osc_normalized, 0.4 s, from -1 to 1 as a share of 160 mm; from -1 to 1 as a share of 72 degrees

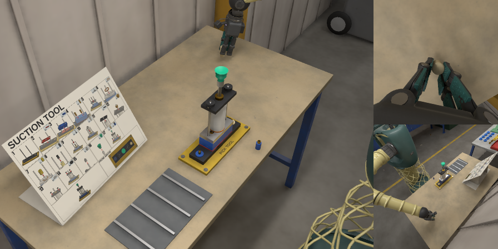R 806 -490 61, 15 7 -99, 47 -89 0, 22. Base. Camera 345 961 1058, 29 -66 -69, -91 -41 1

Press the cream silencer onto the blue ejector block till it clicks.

[-0.248, 0.536, 0.081, -0.005, -0.001, 0.153, 1.00, 0.000, 0.000, 0.000]
